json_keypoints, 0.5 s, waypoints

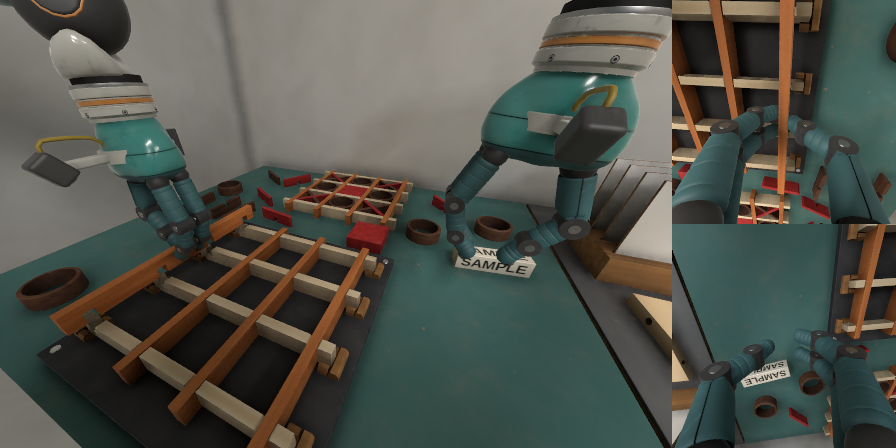R 419 -103 920, 2 9 -100, 25 96 9, 20, tips 0 -19 145, 12 18 147, -12 18 147. L 414 254 884, -1 -8 -100, 26 96 -8, 3, tips 0 10 145, 12 -11 146, -12 -10 147. Base. Head 10 30. Camera 197 15 1059, 85 15 -50, 17 -99 0
{"right": {"points": [416.4, -114.2, 1039.9, 414.1, -122.6, 918.5, 424.0, -84.1, 922.2], "thumb": [0.0, -19.0, 145.3], "index": [11.5, 18.0, 146.7], "middle": [-11.5, 18.0, 146.7]}, "left": {"points": [415.4, 263.4, 1004.1, 417.3, 265.4, 883.6, 411.3, 243.1, 885.3], "thumb": [0.0, 10.0, 144.6], "index": [11.5, -10.6, 146.4], "middle": [-11.5, -10.0, 146.7]}, "base": [0.0, 0.0, 0.000], "head": [0.170, 0.525]}

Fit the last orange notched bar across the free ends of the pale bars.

{"right": {"points": [416.4, -114.1, 1039.9, 414.1, -122.3, 918.6, 423.9, -84.2, 922.3], "thumb": [0.0, -19.1, 145.3], "index": [11.5, 18.1, 146.7], "middle": [-11.5, 18.1, 146.7]}, "left": {"points": [416.3, 264.1, 1000.5, 417.9, 263.6, 880.1, 412.8, 244.3, 881.8], "thumb": [0.0, -20.7, 124.8], "index": [11.5, 15.5, 132.5], "middle": [-11.5, 16.9, 131.9]}, "base": [0.1, 0.1, 0.000]}
